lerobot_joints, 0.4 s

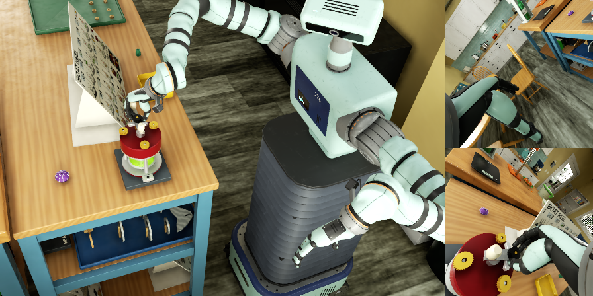R joints 115 49 -96 93 111 -109 146, 582 -149 188, 0 0 -100, 71 -70 0, 21, tips 11 25 103, 20 58 106, 5 58 105. L joints -27 83 64 123 120 -99 53, 356 449 248, 0 0 -100, -100 0 0, 81, tips 13 10 103, 18 -89 104, 3 -90 105. Torso joints 217. Base. Camera 841 877 1188, -32 -61 -73, -92 39 8
{"right_j1.pos": 114.8, "right_j2.pos": 49.2, "right_j3.pos": -95.8, "right_j4.pos": 92.5, "right_j5.pos": 111.5, "right_j6.pos": -108.6, "right_j7.pos": 145.8, "right_grip.pos": 26, "right_thumb_x.pos": 11.5, "right_thumb_y.pos": 24.7, "right_thumb_z.pos": 103.4, "right_index_x.pos": 20.4, "right_index_y.pos": 58.4, "right_index_z.pos": 105.5, "right_middle_x.pos": 5.0, "right_middle_y.pos": 57.9, "right_middle_z.pos": 104.9, "left_j1.pos": -26.6, "left_j2.pos": 83.2, "left_j3.pos": 64.2, "left_j4.pos": 123.2, "left_j5.pos": 120.5, "left_j6.pos": -98.8, "left_j7.pos": 52.7, "left_grip.pos": 100, "left_thumb_x.pos": 12.7, "left_thumb_y.pos": 10.3, "left_thumb_z.pos": 103.3, "left_index_x.pos": 17.8, "left_index_y.pos": -89.0, "left_index_z.pos": 104.3, "left_middle_x.pos": 3.4, "left_middle_y.pos": -89.5, "left_middle_z.pos": 105.3, "t1.pos": 217.3, "forward.pos": 0.0, "left.pos": 0.0, "turn_left.pos": 0.0}

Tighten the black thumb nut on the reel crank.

{"right_j1.pos": 98.4, "right_j2.pos": 63.3, "right_j3.pos": -76.8, "right_j4.pos": 102.2, "right_j5.pos": 93.0, "right_j6.pos": -78.6, "right_j7.pos": 81.4, "right_grip.pos": 32, "right_thumb_x.pos": 11.3, "right_thumb_y.pos": 21.4, "right_thumb_z.pos": 103.4, "right_index_x.pos": 20.1, "right_index_y.pos": 59.1, "right_index_z.pos": 105.4, "right_middle_x.pos": 5.0, "right_middle_y.pos": 59.9, "right_middle_z.pos": 104.9, "left_j1.pos": -26.5, "left_j2.pos": 83.2, "left_j3.pos": 64.0, "left_j4.pos": 123.0, "left_j5.pos": 120.4, "left_j6.pos": -98.7, "left_j7.pos": 52.5, "left_grip.pos": 100, "left_thumb_x.pos": 12.7, "left_thumb_y.pos": 10.3, "left_thumb_z.pos": 103.3, "left_index_x.pos": 17.8, "left_index_y.pos": -89.0, "left_index_z.pos": 104.3, "left_middle_x.pos": 3.4, "left_middle_y.pos": -89.5, "left_middle_z.pos": 105.3, "t1.pos": 217.3, "forward.pos": 0.0, "left.pos": 0.0, "turn_left.pos": 0.0}
